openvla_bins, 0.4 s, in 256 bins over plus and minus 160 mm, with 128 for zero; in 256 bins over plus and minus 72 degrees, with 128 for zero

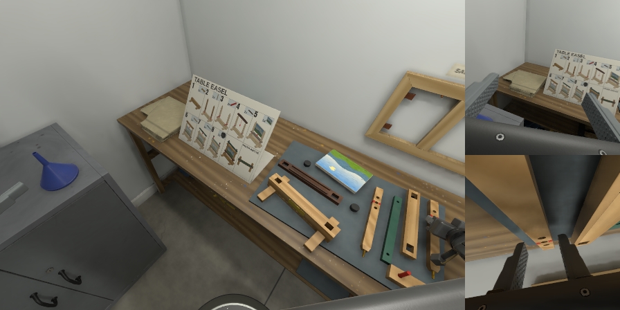R 691 229 669, 42 -5 91, -83 -41 37, 41. L -464 48 385, 29 -67 69, 95 31 -10, 110. Base. Camera 696, 0 -66 -75

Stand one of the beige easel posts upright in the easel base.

130 132 139 128 128 128 95 128 128 128 128 128 128 255 128 128 128
